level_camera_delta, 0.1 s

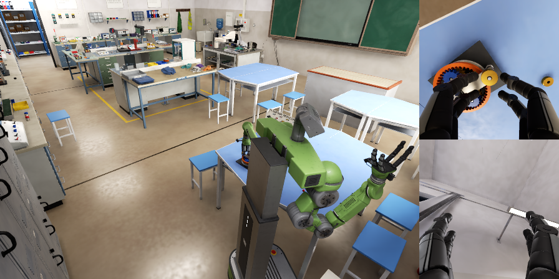R 771 539 818, -7 -99 -10, -96 9 -28, 126, tips 18 -74 147, 18 74 147, -18 74 147, -18 -74 147. L 317 1146 1696, 0 100 -1, -5 1 100, 37, tips 19 27 147, 18 -27 147, -18 -26 147, -18 26 147. Base. Camera 1233, 0 51 86, 100 0 0

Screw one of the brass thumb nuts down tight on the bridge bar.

R500500500500500500500t500500500i500500500m500500500r500500500 L497500509500440500501t500500500i500500500m500499500r500501500 B500500500
